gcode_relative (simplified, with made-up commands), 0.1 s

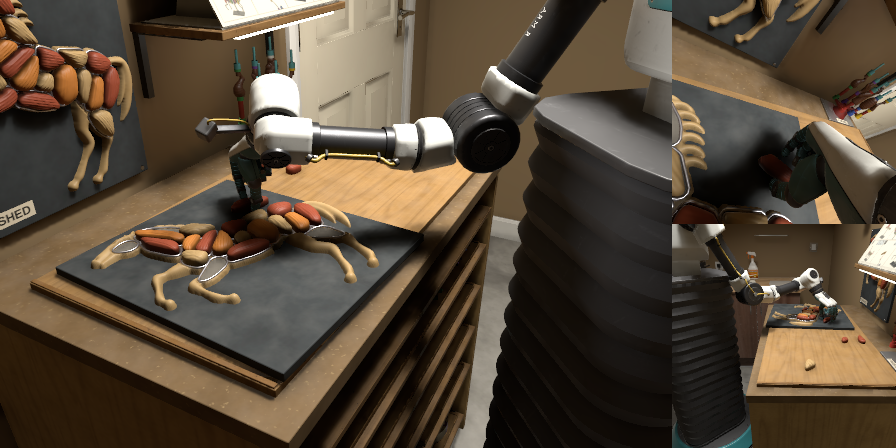R 501 -393 41, 0 0 -100, 31 -95 0, 22, tips 15 21 124, 15 73 125, 6 43 75, -10 40 66, -22 39 59. Base. Camera 526 513 471, -17 -86 -47, -98 20 -1

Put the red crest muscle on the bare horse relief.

G91 G1 X0.0 Y0.0 Z0.0 A0.0 B0.0 C0.0 S18.5
M100 (thumb) -0.1 5.3 -0.1
M100 (index) 0.0 -5.5 0.0
